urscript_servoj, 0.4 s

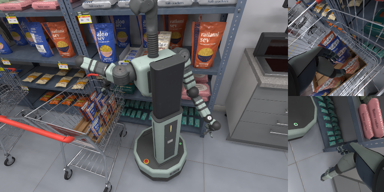R joints -16 12 8 43 16 84 27, -214 -355 490, -19 -13 -97, 94 -30 -15, 81, tips 13 -10 103, 18 89 104, 3 90 105, -11 90 102. L joints 105 41 34 113 44 31 23, 436 274 725, -7 -26 -96, -69 -68 23, 38, tips 12 -14 105, 18 -64 106, 4 -65 105, -11 -65 102. Torso joints 683. Base. Camera -704 392 1631, 69 -28 -67, -44 -89 -8
servoj([-0.2866, 0.2154, 0.1448, 0.7530, 0.2752, 1.4627, 0.4785]) # right
rq_move(0) # right
set_thumb([0.013, -0.010, 0.103]) # right
set_index([0.018, 0.089, 0.104]) # right
set_middle([0.003, 0.090, 0.105]) # right
set_ring([-0.011, 0.090, 0.102]) # right
servoj([1.8318, 0.7144, 0.5862, 1.9786, 0.7716, 0.5327, 0.3953]) # left
rq_move(136) # left
set_thumb([0.012, -0.014, 0.105]) # left
set_index([0.018, -0.064, 0.106]) # left
set_middle([0.004, -0.065, 0.105]) # left
set_ring([-0.011, -0.065, 0.102]) # left
set_torso([0.683])
set_base([0.000, 0.000, 0.0000])

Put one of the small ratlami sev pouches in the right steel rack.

servoj([1.6806, 0.6765, 0.5704, 1.8407, 0.6233, 0.5473, 0.3255]) # left
rq_move(135) # left
set_thumb([0.013, -0.014, 0.105]) # left
set_base([0.000, 0.000, 0.0001])
